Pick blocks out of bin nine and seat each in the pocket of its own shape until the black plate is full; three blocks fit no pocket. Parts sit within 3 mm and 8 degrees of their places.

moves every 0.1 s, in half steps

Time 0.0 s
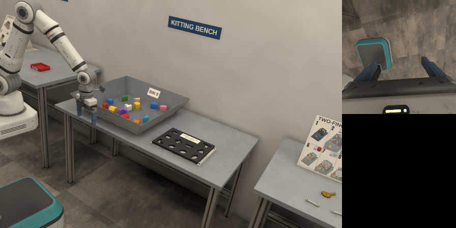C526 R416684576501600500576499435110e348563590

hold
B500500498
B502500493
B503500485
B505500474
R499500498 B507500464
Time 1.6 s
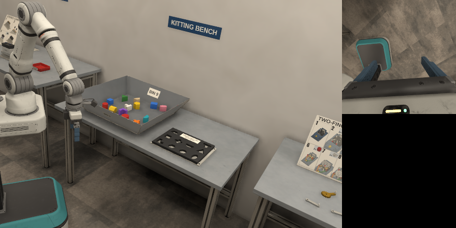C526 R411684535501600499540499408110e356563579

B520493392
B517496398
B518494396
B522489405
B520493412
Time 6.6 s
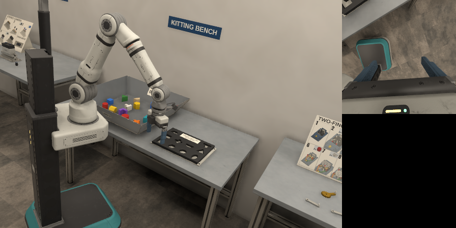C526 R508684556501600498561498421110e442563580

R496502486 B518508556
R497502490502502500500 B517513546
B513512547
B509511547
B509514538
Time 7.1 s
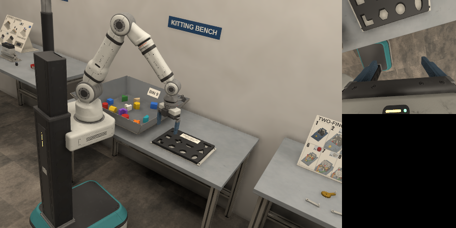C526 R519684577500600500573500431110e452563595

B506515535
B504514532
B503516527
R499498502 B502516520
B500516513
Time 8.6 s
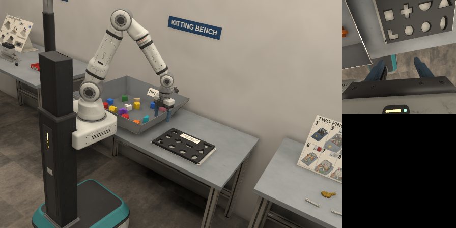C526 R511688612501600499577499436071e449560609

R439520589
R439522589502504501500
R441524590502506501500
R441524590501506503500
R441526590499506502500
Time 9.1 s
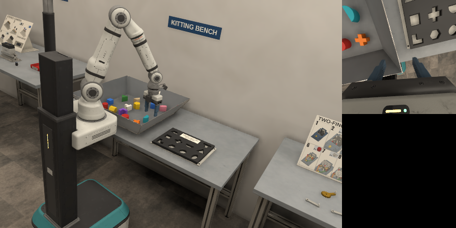C526 R494694636500600499574499432066e444559618

R441528590500506500500
R441532588502506501500
R442536586502506501500
R444544585502504501500
R448554580502504501500
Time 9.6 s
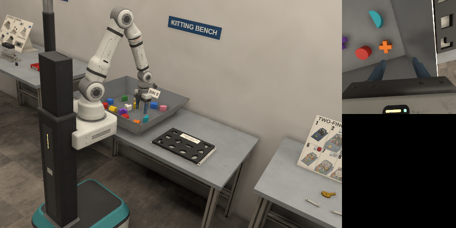C526 R479704660501600499570499429066e445562632

R458564562502504501500
R471568543
R486558523502502501500
R497542509
R499520502
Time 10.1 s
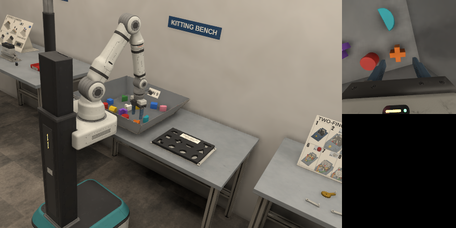C526 R474719668500600500569500427066e453571648

hold
R500500500
hold
R500502500
R499510502
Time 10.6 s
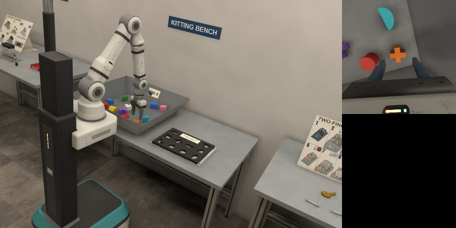C526 R474719668500600500569500428066e454571649

R501522504
R500536506
R501544504
R499540502
R500532500
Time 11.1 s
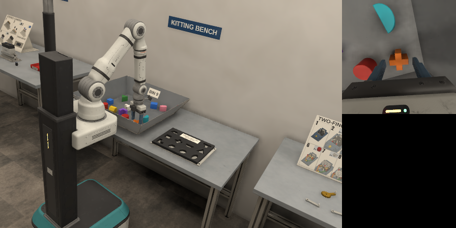C526 R474729669500600500569500428066e460579656

R500522500
R500512500
R500506500
hold
hold
R500498500500500500460
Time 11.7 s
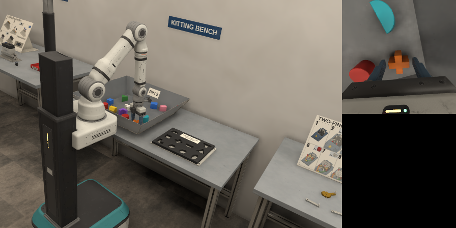C526 R474732669500600500569500428066e463582658

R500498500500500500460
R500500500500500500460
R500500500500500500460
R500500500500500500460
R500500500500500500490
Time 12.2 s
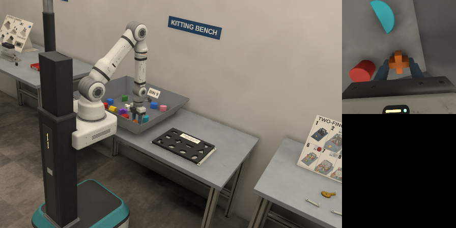C526 R474732669500600500569500428047e463581658

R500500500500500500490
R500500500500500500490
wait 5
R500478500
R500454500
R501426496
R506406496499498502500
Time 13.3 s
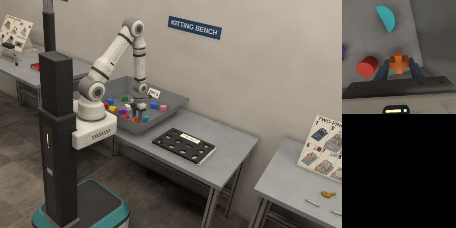C526 R474725669500600500569500428047e457574652

R518396489499496502500
R534400482500494500500
R552412471500492500500
R567426463498492499500
R582444456498494499500
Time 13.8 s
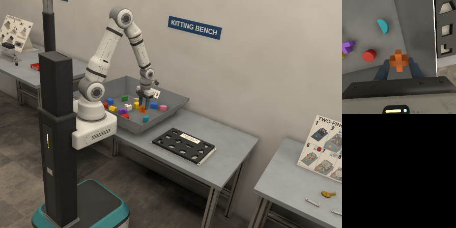C526 R485697663500600500573500432047e444561632

R590462450498494499500
R595476447500492500500
R598488446500492500500
R600498445498492499500
R600508445498492499500
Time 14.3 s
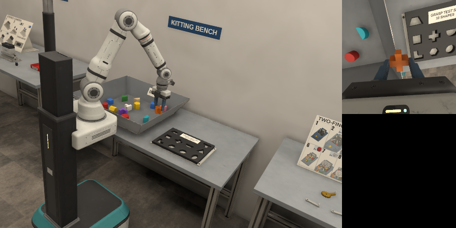C526 R510691648499600500578501437047e453563625

R598516446498492499500
R595524447498494499500
R593538449499494497500
R586554451501492498500
R573574459501492498500
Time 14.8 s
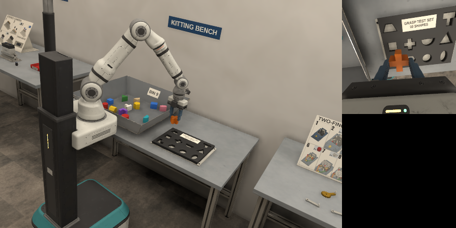C526 R535699634499600500582500442047e472573621

R557588468498494499500
R535594482498496499500
R520592492
R508572496501498498500
R501548498
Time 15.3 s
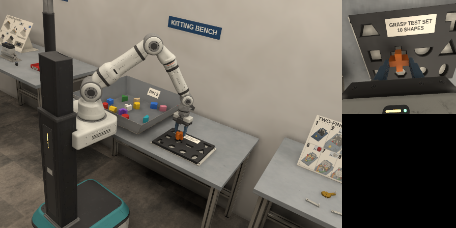C526 R544721629499600499584500445047e489588621

R498524499
hold
hold
hold
R499498502
R499500502503500497500
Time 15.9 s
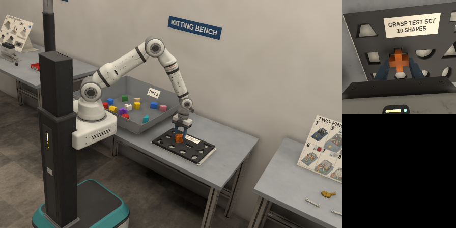C526 R544724629500600499584500446047e490590621

R499502502
R499504502503500499500
R499506502
R500508500
R500510500
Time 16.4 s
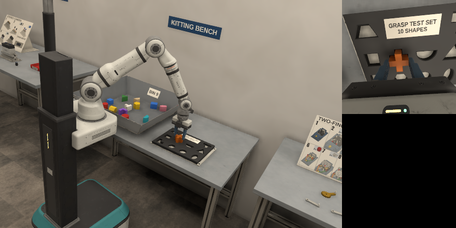C526 R543726629501600501584500446047e490590621

R500512500
R500510500
R500508500
R498508499
R500506500
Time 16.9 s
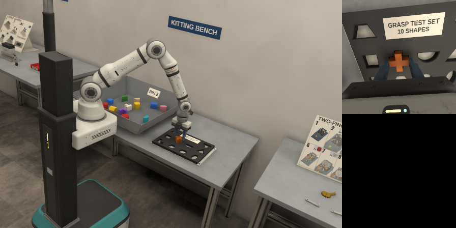C526 R543729629501600501584500446047e492592621

R500504500
hold
hold
R500500500
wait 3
R500500500500500500510
R500500500500500500509
hold
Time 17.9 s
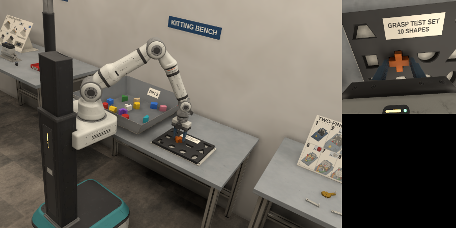C526 R544729629501600501584500446056e492592621

hold
R500492500
R500474500
R497450501
R492422504
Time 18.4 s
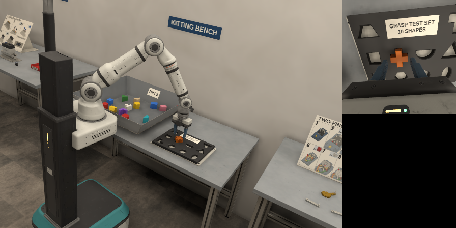C526 R543721630501600501584500446056e489589620

R483406513500502500506
R468406527
R449418540
R434436552
R425456561499502502500
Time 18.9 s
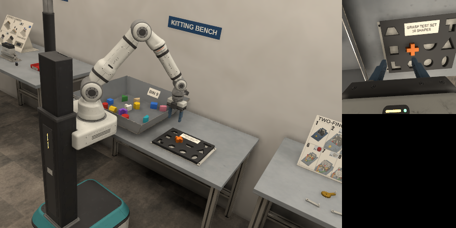C526 R531699640502600501583499445062e471573623

R418474568
R416486569499502502500
R414494568
R414500568500502500500
R414506568
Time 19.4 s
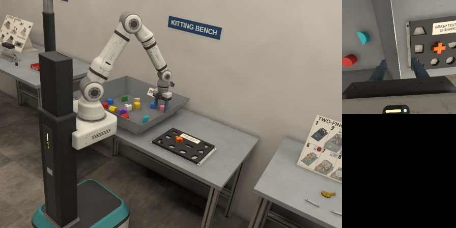C526 R510697657502600500582499443062e457566630

R414512568501502503500
R416516569501502503500
R416518569499502502500
R416518569
R416520569502502501500
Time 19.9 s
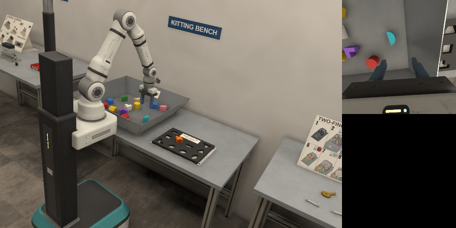C526 R485701678501600500581499442062e448565640

R417520567502502501500
R417522567499502502500
R416524569499502502500
R418526570
R418530568
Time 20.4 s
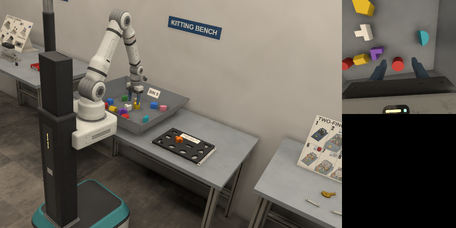C526 R462707697501600499580499441062e440568654

R422534565501502503500
R430540559
R447542546
R473542525
R491534508
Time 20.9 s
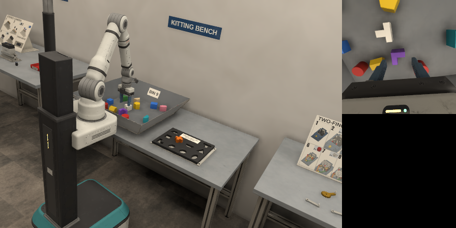C526 R449717708500600499580500440062e435576668

R499518502
hold
hold
R499510502
R499524502
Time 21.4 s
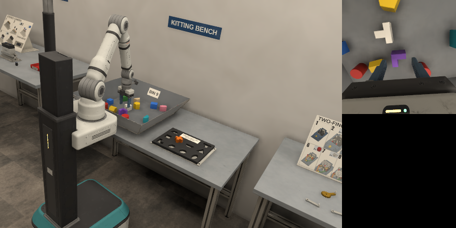C526 R448721708499600500580500440062e435578670

R499536502501500498500
R499542502
R497538501
R500530500
R501520498
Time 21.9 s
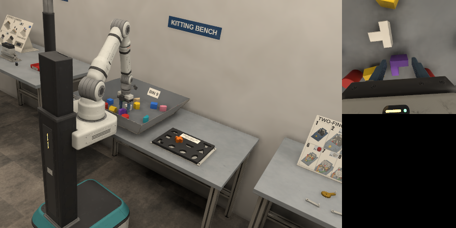C526 R448730708500600500580500440062e437584677

R500512500
R500506500
hold
hold
R500500500500500500460
R500500500500500500460
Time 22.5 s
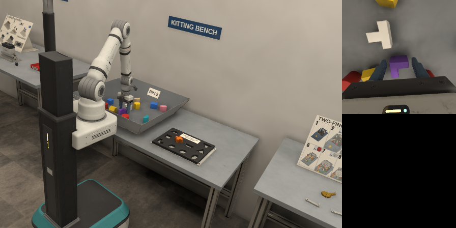C526 R448732709500600500580500440062e438586678

R500500500500500500460
R500498500500500500460
R500498500500500500460
R500500500500500500490
R498500499500500500490
R498500499500500500490
hold
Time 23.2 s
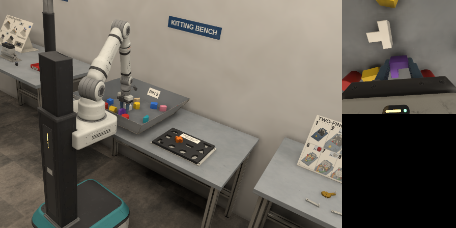C526 R448732709500600500580500440043e438586678

hold
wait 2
R500478500
R503456497
R511440487500498500500
R521436475500492500500
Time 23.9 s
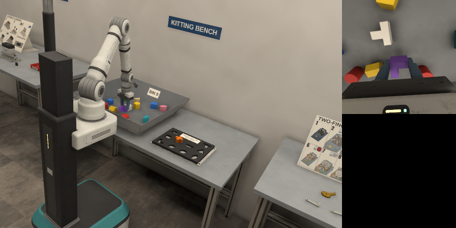C526 R448726708500600500580500440043e436580672

R537438453500482500500
R552446433500470500500
R561452423497462501500
R562458422498458499500
R563460420498456499500
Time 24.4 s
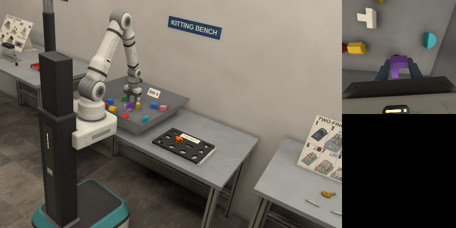C526 R463709690500600501594500465043e440568653

R564460420500456500500
R564462420500458500500
R565464418498458499500
R565464418499456497500
R564466420499456497500
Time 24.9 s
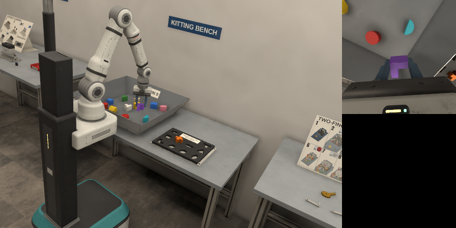C526 R480699668500600501600500505043e443562635

R566466421498458499500
R567466419498458499500
R568468417500456500500
R568472417501456498500
R569486418499456497500
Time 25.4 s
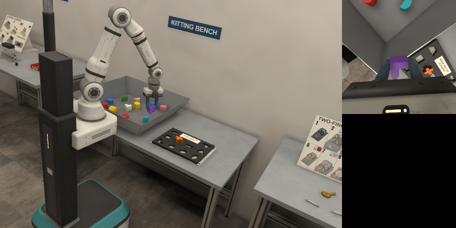C526 R497690645500600501590499544043e444559622

R569506420498456499500
R562538428498458499500
R552566439498458499500
R538588456499458497500
R524600472499462497500
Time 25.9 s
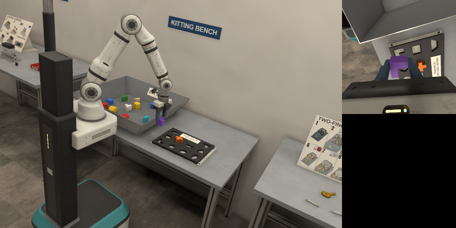C526 R512702628500600501566499575043e461566618

R511600485499472497500
R506590494500484500500
R503568499500494500500
R500546500
R498522499
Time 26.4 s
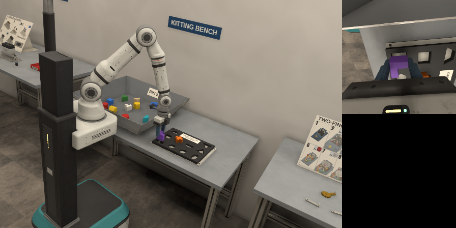C526 R513723625500600500555500584043e479578620

R500508500
hold
hold
hold
R500504500501500498500
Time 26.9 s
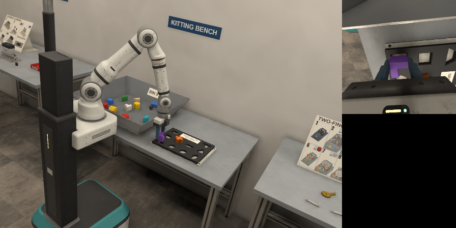C526 R514724626501600500555499584043e479579620

R500508500
R502510501
R502510501
R500512500
R498512499
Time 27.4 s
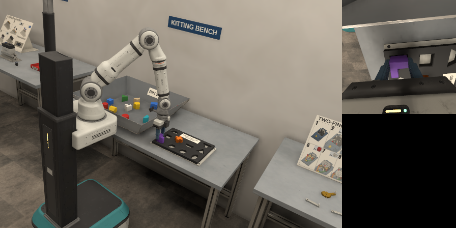C526 R514728626501600500555499584043e482581620

R500510500
R500510500
R500510500
R500508500
R500506500
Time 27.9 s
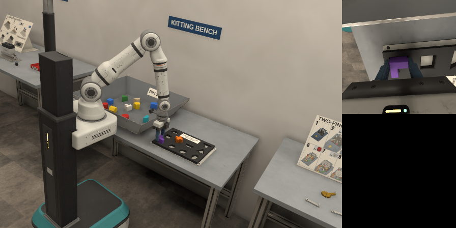C526 R514730626501600500555499584043e484583621

R500506500
hold
hold
R498502499500500500510
R498502499500500500509
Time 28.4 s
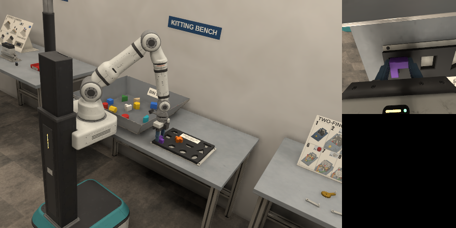C526 R514731626502600500554499584043e484584621

hold
R500500500
R500496500
R500480500
R500460500
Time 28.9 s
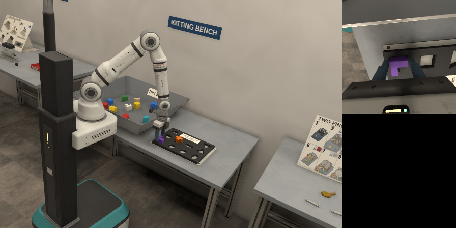C526 R514728626502600500555499584052e483583620

R497430501
R494408506500500500503
R485400518
R473404531
R461416548500502500500
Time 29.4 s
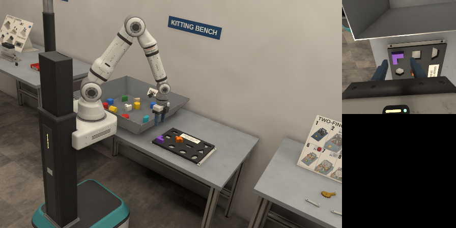C526 R509704631502600500555499584055e463567619

R451430560
R441446569
R437460576499500502500
R431476580
R431486582501502503500
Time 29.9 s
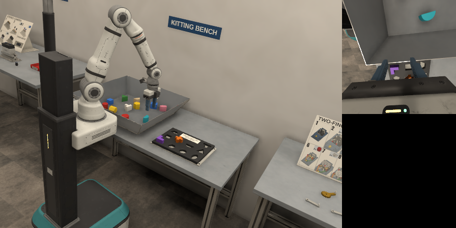C526 R495692649502600500556499583055e443559624

R431494582
R430500584
R430504584
R430508584500502500500
R432514585
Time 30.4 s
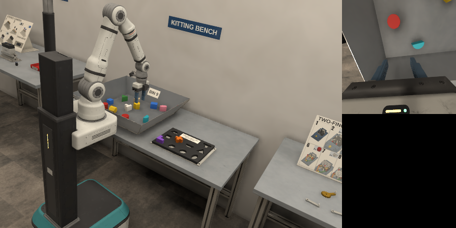C526 R474692674502600499557499582055e436559632

R432518585
R432520585
R431520582501502503500
R430522584
R432522585
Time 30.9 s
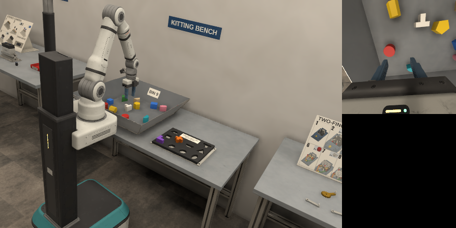C526 R455697696501600500558500582055e432563646

R432524585
R431524582
R431524582502502501500
R432526585
R432528585
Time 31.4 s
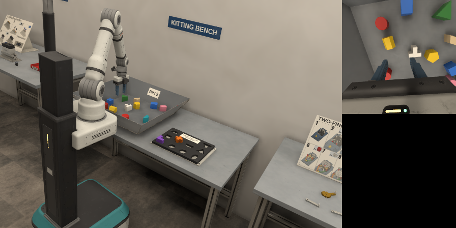C526 R439703716501600500559499581055e426570662

R432530583
R432530583501502503500
R433534581
R440540573
R450542561500500500500
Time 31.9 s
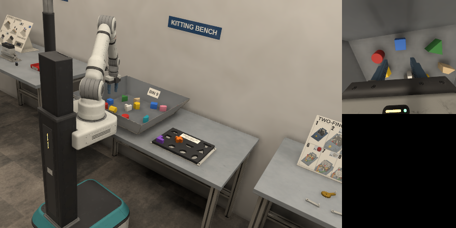C526 R421712738500600500559500581055e418582678

R468542538
R486538516
R499524504
hold
hold
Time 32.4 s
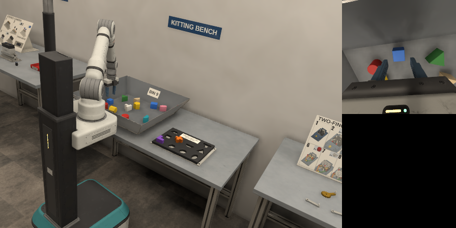C526 R417719743500600500559500581055e415588685

hold
R500510500
R498524499
R498536499
R500542500
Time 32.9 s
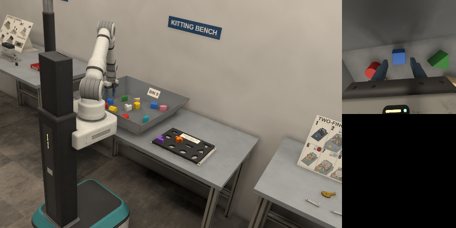C526 R417725743500600500559500581055e415591687

R500538500
R500530500
R500520500
R500512500
R500506500
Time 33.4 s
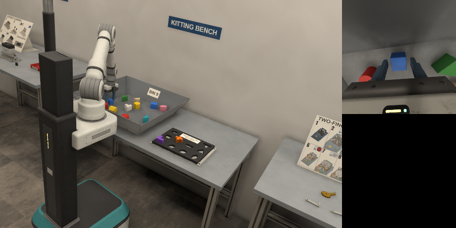C526 R417731744500600500559500581055e415596691

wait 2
R500498500500500500460
R500498500500500500460
R500500500500500500460
hold
R500500500500500500460
